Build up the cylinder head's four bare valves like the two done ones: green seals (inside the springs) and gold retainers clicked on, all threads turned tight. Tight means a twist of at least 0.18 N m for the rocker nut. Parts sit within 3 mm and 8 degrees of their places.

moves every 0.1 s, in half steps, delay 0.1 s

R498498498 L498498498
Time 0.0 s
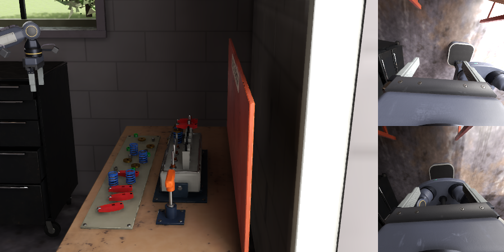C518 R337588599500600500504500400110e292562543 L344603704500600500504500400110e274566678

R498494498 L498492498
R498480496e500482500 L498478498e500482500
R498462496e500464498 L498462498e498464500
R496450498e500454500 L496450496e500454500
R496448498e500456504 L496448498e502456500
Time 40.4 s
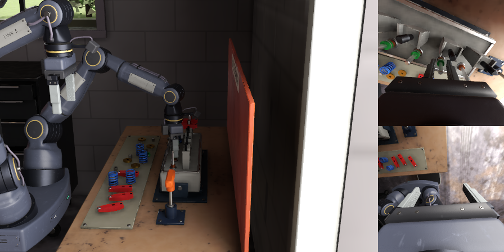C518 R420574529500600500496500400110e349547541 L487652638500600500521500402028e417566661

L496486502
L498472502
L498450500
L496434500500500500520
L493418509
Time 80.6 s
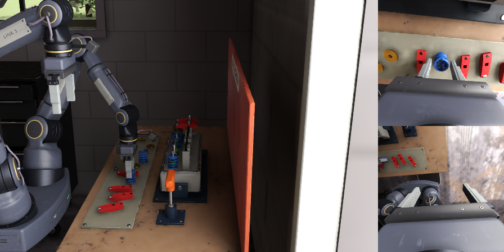C518 R420574529500600500496500400110e349547541 L444672639500600500495500400047e399556668

hold
L498500500500500500460
L498500500500500500460
L498500500500500500460
hold
L498498500500500500463
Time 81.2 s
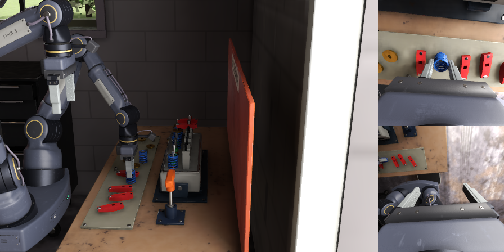C518 R420574529500600500496500400110e349547541 L445672639500600500495500400037e400556668

hold
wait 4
L498486500
L498472500
L500450500
L502432500
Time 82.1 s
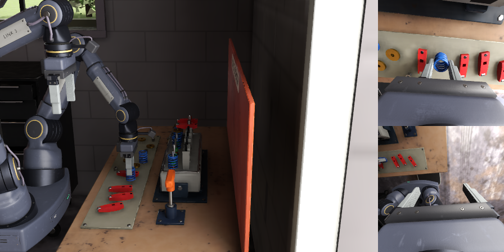C518 R420574529500600500496500400110e349547541 L445669639500600500495500400036e398555669

L512416501
L524406499
L542406499
L554414498
L566426499
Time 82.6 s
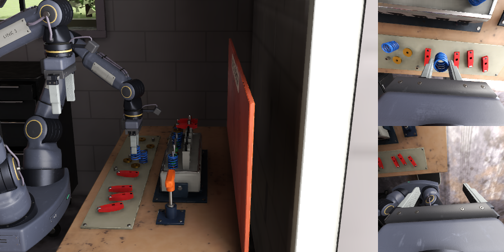C518 R419574529500600500496500400110e349547541 L452646639500600500495500400036e389553672

L576434498
L584444499
L588454498
L584466499
L576476498
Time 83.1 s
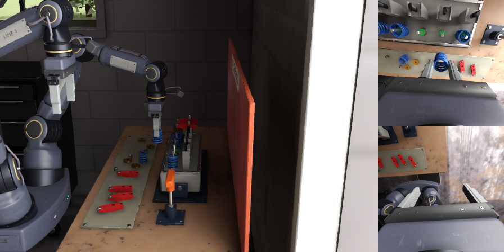C518 R420574529500600500496500400110e349547541 L473631639499600500495500400036e400556667

L562492499
L546508499
L526518501
L508522501
L496524500
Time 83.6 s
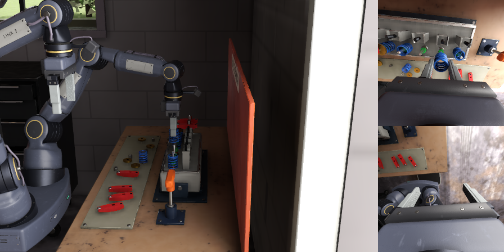C518 R420574529500600500496500400110e349547542 L486632638500600500495500400036e412563662

L496524500
L498516500
hold
hold
hold
L498510500
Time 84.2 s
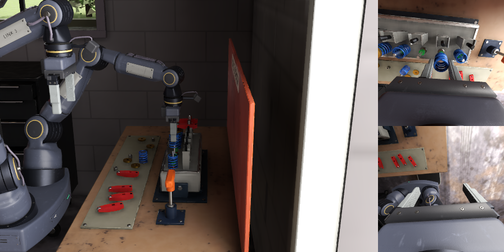C518 R420574529500600500496500400110e349547541 L486636638500600500495500400036e413563663

L498522500
L496528502
L498528500
L498528500
L498530500
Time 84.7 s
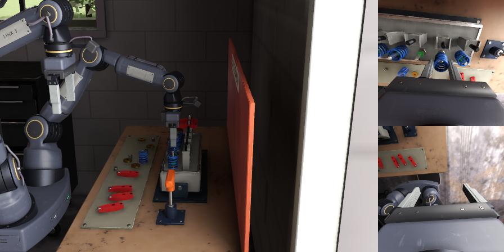C518 R420574529500600500496500400110e349547541 L486642638500600500495500400036e414564663

L498528500
L498524500
L496518500
L498510500
L498506500
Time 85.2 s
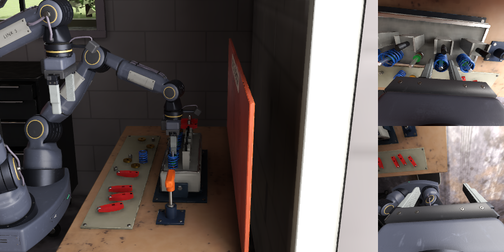C518 R420574529500600500496500400110e349547541 L486649638500600500495500400036e416565663

hold
hold
hold
L498500500500500498510
L498500500500500498508
L498500500500500500500
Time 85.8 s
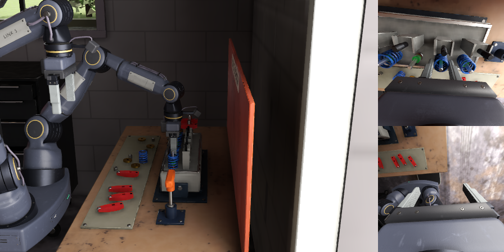C518 R420574529500600500496500400110e349547541 L486650638500600500495500400036e416566663

hold
hold
hold
L496490500
L498478500
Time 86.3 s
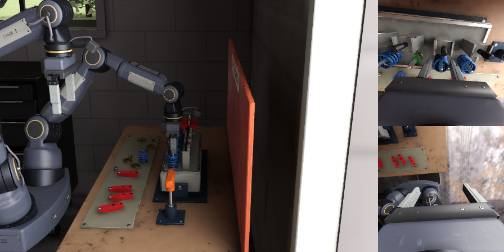C518 R420574529500600500496500400110e349547541 L486650638500600500495500400044e416566663

L498462500500500500503
L498442500
L493424509
L482414522
L465428546
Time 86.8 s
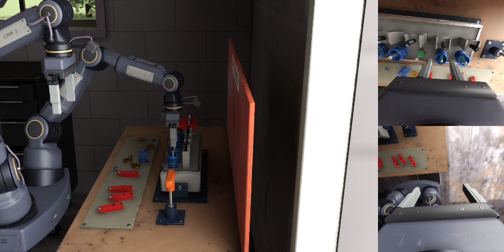C518 R420574529500600500496500400110e349547541 L486639639500600500495500400047e413563663

L448460574
L437494589
L436512591
L437524591
L439534587
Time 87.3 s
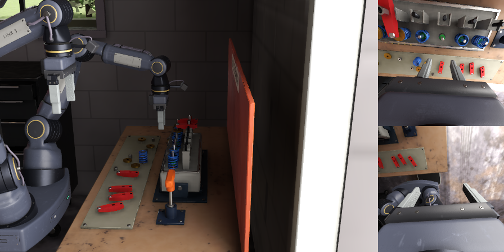C518 R420574529500600500496500400110e349547541 L473630658500600500495500400047e397556673

L439544587
L442552581
L446564574
L453576565
L463574550
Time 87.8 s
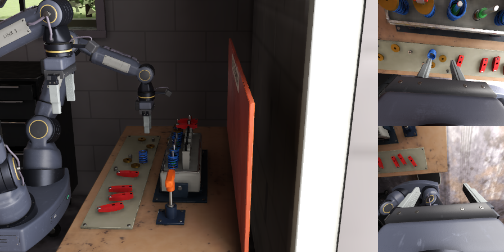C518 R420574529500600500496500400110e349547541 L458643680500600500495500400047e385554680

L475566533
L486550518
L493536507
L496520500
L498510498
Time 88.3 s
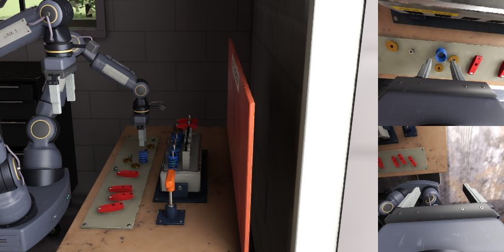C518 R420574529500600500496500400110e349547541 L452659688500600500495500400047e388556682

L498504500
L498500500
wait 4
L498498498
hold
hold
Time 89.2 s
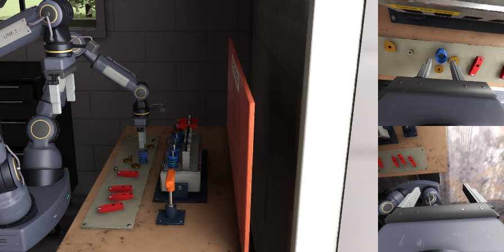C518 R420574529500600500496500400110e349547541 L452661688500600500495500400047e389556682

hold
L498516500
L496536500
L496544500
L498542498
L498532498
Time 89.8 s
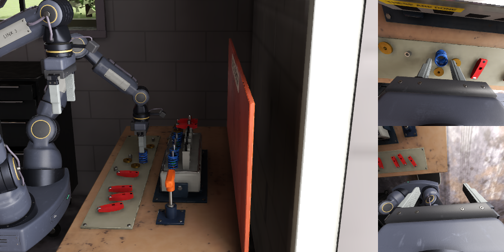C518 R420574529500600500496500400110e349547541 L452667688500600500495500400047e393558682

L498518498
L498506500
L498502500
hold
L498498498500500500460
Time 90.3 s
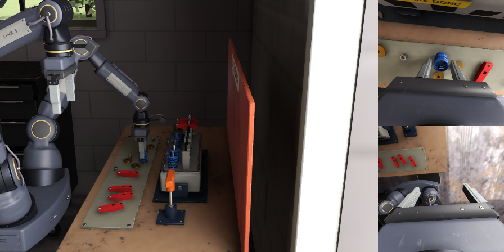C518 R420574529500600500496500400110e349547541 L452672688500600500495500400047e396559683

L498498498500500500460
L498500498500500500460
L498500500500500500460
L498500500500500500490
L498500500500500500490
L498500500500500500490
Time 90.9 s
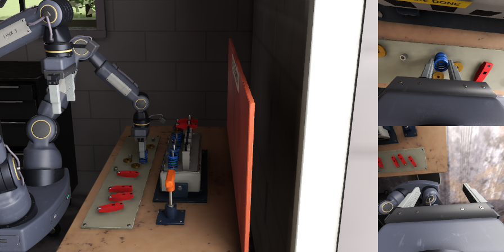C518 R420574529500600500496500400110e349547541 L452672688500600500495500400035e396559683

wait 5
L498488498
L498472498
L500450498
L504432496
L512420485
L523420475
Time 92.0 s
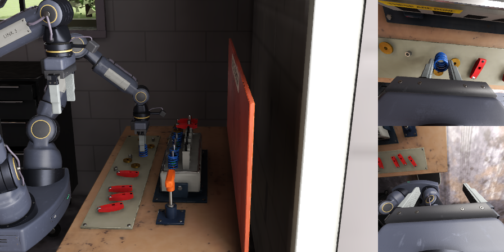C518 R420574529500600500496500400110e349547541 L452663687500600500495500400035e390557682

L533424466
L540426459
L545432455
L547438451
L551444448
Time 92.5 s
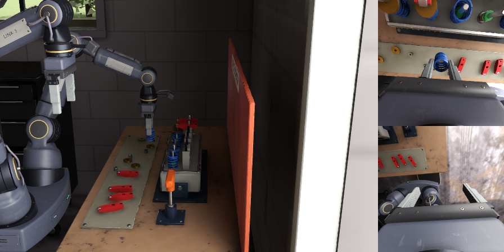C518 R420574529500600500496500400110e349547541 L462643679500600500495500400035e389555679

L552446446
L556452444
L556460444
L556468444
L553478448
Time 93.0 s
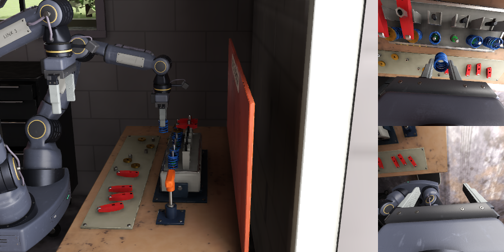C518 R420574529500600500496500400110e349547541 L477630664499600500495500400035e400558673

L542498457
L529516471
L515524486
L502526496500500498500
L496528500
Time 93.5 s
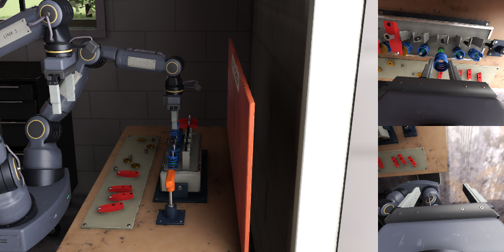C518 R420574529500600500496500400110e349547541 L487631655499600500495500400035e410562668

L496524500
L498514500
hold
hold
L498498500
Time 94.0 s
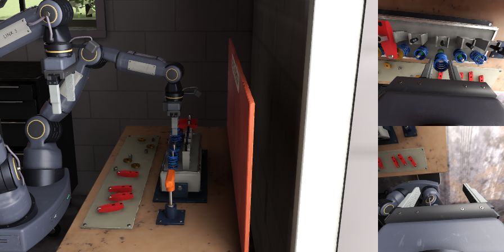C518 R420574529500600500496500400110e349547541 L487636654500600500495500400035e411563668

L498500500
L498512500
L498522500
L498528500
L498528500
L496528500
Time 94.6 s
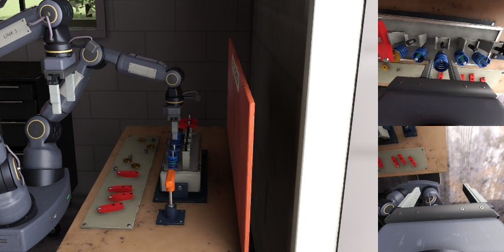C518 R420574529500600500496500400110e349547541 L487641654500600500495500400035e412564668

L496528500e509508509
L498528500
L498524500
L498518500
L498510500
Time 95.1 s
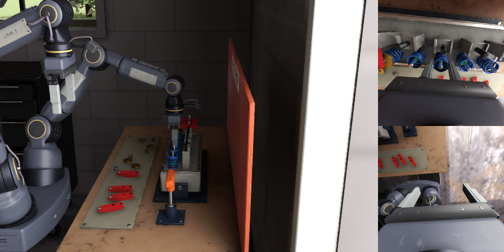C518 R420574529500600500496500400110e349547542 L487649655500600500495500400035e414565669

L498506500
L498504500
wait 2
L498500500500500500510
L498500500500500500509
hold
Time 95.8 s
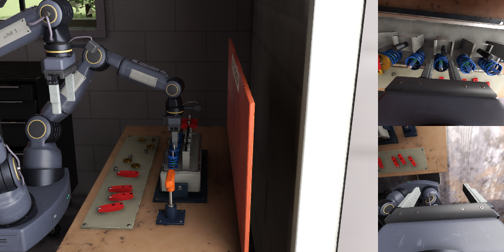C518 R420574529500600500496500400110e349547542 L487650655500600500495500400035e414566669

hold
hold
hold
L498490498
L498478498
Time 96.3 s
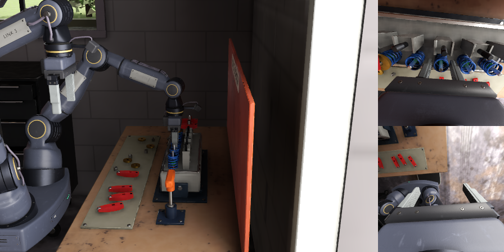C518 R420574529500600500496500400110e349547541 L487650655500600500495500400044e414566669

L498460500500500500504
L498442500
L493428511
L485422530
L472438557
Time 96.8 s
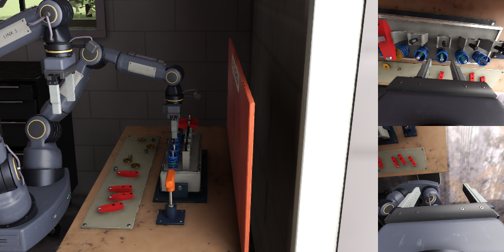C518 R420574529500600500496500400110e349547542 L486637656500600500495500400048e411563669

L463466583
L456492597
L455506603
L455512601
L454516599
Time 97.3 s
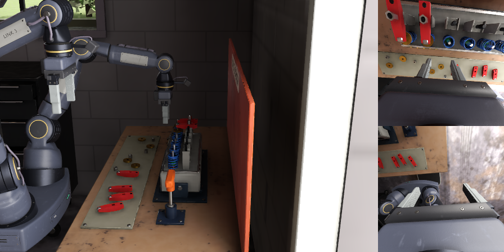C518 R420574529500600500496500400110e349547541 L476631679500600500495500400048e400559677

L456518597
L455522601
L456526599
L456528597
L458530595
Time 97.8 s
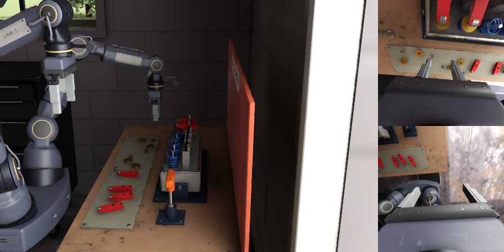C518 R420574529500600500496500400110e349547541 L465638706500600500495500400048e393558684

L458532593
L456536595
L458540595
L460544591
L459548589
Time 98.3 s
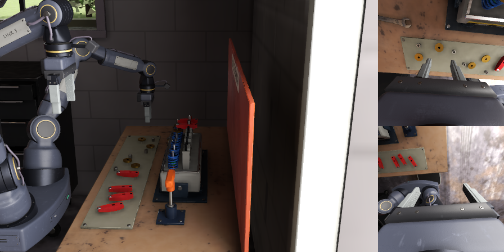C518 R420574529500600500496500400110e349547541 L454648731500600500495500400048e392562691

L461556585
L464564578
L469564566
L479558545
L486546524
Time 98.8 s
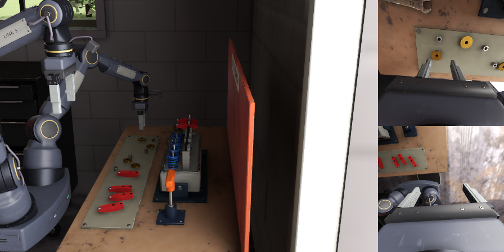C518 R420574530500600500496500400110e349547541 L445664752500600500495500400048e396570701

L493532509
L496518502
L498510498
hold
hold
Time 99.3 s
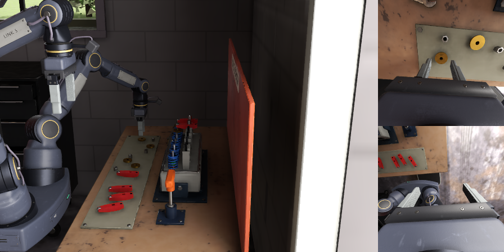C518 R420574530500600500496500400110e349547541 L444671754500600500495500400048e398574704

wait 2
L498510498
L498522498
L498530498
L498528500
L498520498
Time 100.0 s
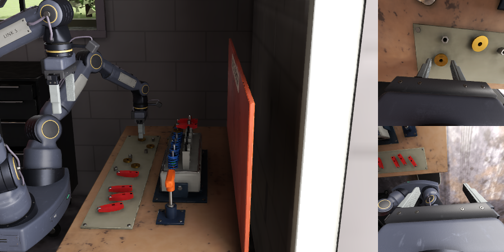C518 R420574530500600500496500400110e349547541 L444675754500600500495500400048e399576705

L498510498
hold
hold
L498498498500500498460
L498498498500500498460
